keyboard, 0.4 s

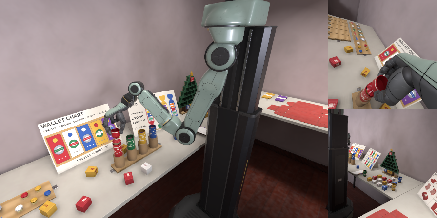R -271 489 788, -1 99 -13, -100 -1 3, 38, tips 19 26 149, 32 82 150, 8 83 150, -14 51 68. Base. Camera 727, -1 42 91, 100 2 0

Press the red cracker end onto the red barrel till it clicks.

> f3 s8 i6 x15
